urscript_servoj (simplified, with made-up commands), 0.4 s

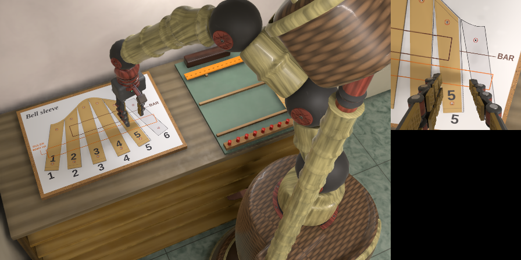R joints -17 20 30 85 0 43 22, 608 175 77, 1 0 -100, -9 -100 0, 46. Torso joints 31. Base. Camera -182 636 1291, 42 -39 -82, -66 -75 3
servoj([-0.2922, 0.3515, 0.5322, 1.4837, -0.0009, 0.7571, 0.3871])
rq_move(167)
set_torso([0.031])
set_base([0.000, 0.000, 0.0000])

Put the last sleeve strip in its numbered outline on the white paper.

servoj([-0.1765, 0.1877, 0.5466, 1.6297, 0.0049, 0.7688, 0.3043])
set_base([0.000, 0.000, 0.0003])
